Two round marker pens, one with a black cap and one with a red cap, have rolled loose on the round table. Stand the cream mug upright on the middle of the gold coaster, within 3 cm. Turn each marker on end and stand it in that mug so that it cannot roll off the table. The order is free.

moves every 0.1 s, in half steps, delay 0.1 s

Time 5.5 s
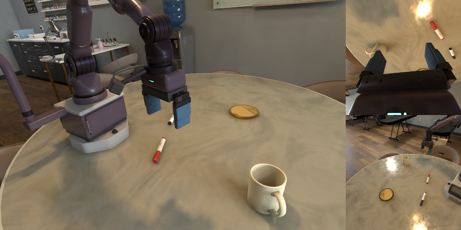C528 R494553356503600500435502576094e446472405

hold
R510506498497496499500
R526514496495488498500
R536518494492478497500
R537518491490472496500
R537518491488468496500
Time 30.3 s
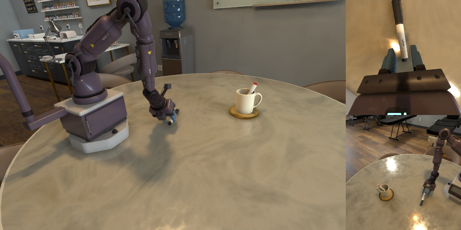C528 R490607453530583547594483470035e474493410

R504508505
hold
hold
R500500500500500500465
hold
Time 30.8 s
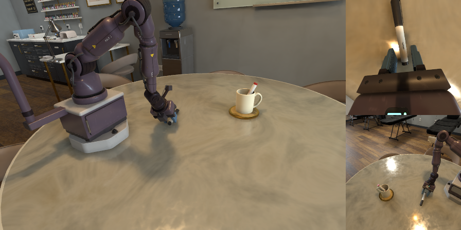C528 R491609454530583547594483470034e476496412

hold
hold
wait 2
R503478501
R507454501498498496500
R525442503492490490500
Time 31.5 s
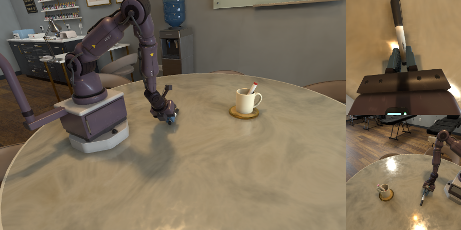C528 R491607454530583547594483470015e475494411

R544440508487484484500
R557444512484482481500
R561450512481480480500
R565454512480478478500
R570458513480478478500
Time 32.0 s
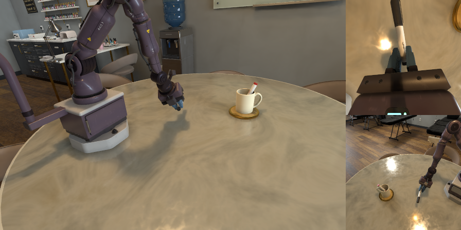C528 R503592456536584541593466487015e466480418

R572460512479480480500
R572462512477480481500
R572464512477478479500
R570466513477478481500
R567466512477480481500
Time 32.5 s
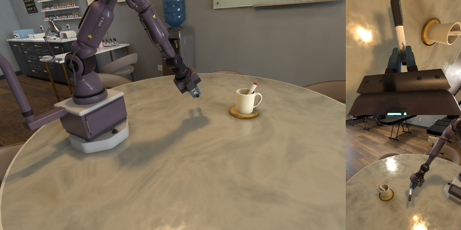C528 R523581459544584532585449515015e465477425

R565466512477480481500
R565468510475478482500
R562470509476478484500
R558470511476480484500
R557472507474480485500
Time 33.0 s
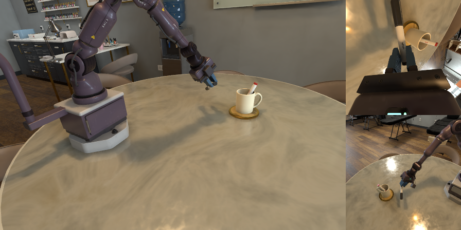C528 R541572463552582523570443544015e467479427

R553472509474480485500
R551472508474480485500
R549472508472480485500
R547474509473480487500
R544474508473480487500
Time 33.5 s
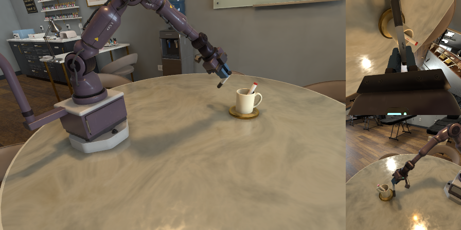C528 R555564465560579513551449570015e471483430

R541476505473480487500
R539476506471482488500
R539478506471482488500
R537480507471482488500
R536480505470482490500
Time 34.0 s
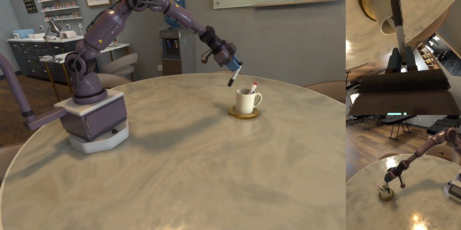C528 R567558467567574504531466589015e475487434

R537480507470482490500
R537482507470484490500
R535488505473486492500
R530492505478488494500
R524498505483490494500
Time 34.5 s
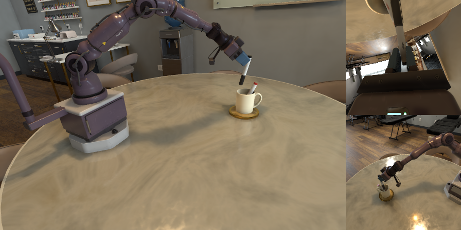C528 R577553468573568496515491599015e479493438

R517502504488494496500
R510502503495496498500
hold
R499500498
hold
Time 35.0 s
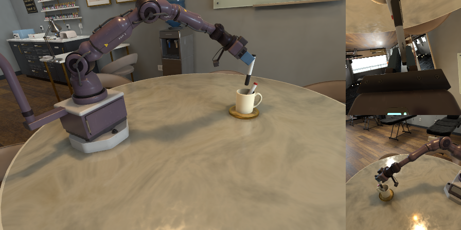C528 R581553469575566493509500600015e481496440

R500504500
R496526502
R492552501
R489572500
R489580500
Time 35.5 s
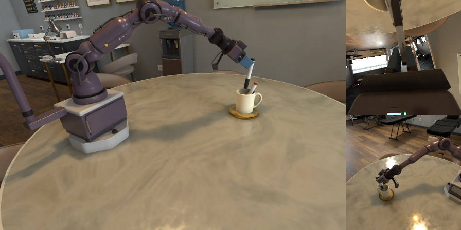C528 R580559469575565493509500600015e482497441

R489578500
R490568502
R492550501e509522507
R494534500
R497520499
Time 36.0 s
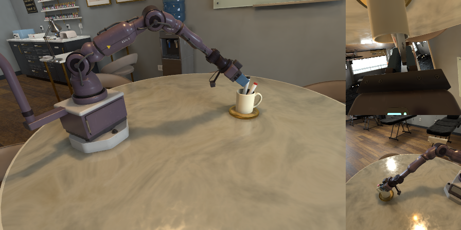C528 R577578469575565494509500600015e484504446

R498512501500500500516
hold
hold
hold
hold
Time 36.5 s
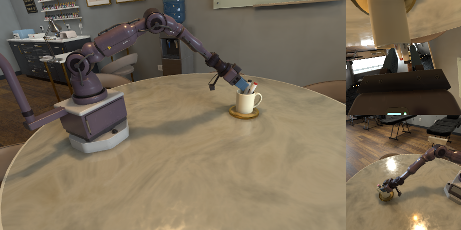C528 R577581469575565493509500600031e485505446

hold
hold
R487480501
R475458502500500500540
R465440503500500500540
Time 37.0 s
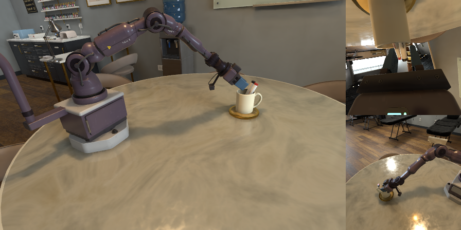C528 R576579469575565494509500600031e484503446

R456432503500500500540
R450428503500500500538
R448428504
R452434504
R458442504
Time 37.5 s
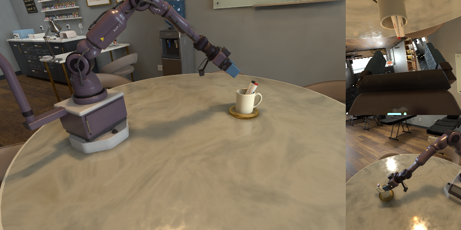C528 R564561470576565494509500600094e473485444

R467454505
R476468503
R487484501
hold
hold
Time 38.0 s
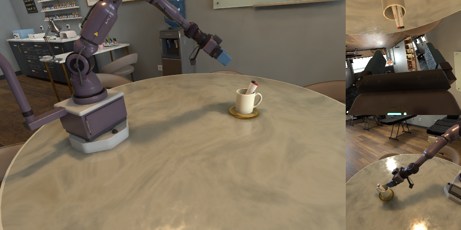C528 R556550471576565494509500600094e465476443

hold
hold
hold
hold
hold
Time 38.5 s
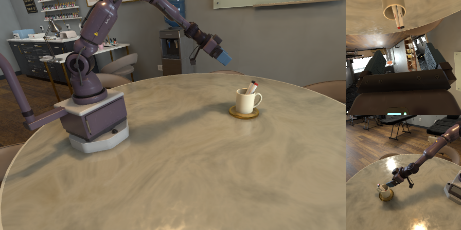C528 R556550471575565494509500600094e465477443

hold
hold
hold
hold
hold
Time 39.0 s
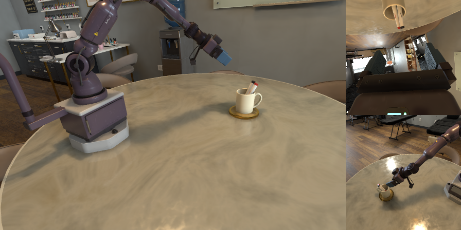C528 R556550471575565494509500600094e465477443

done
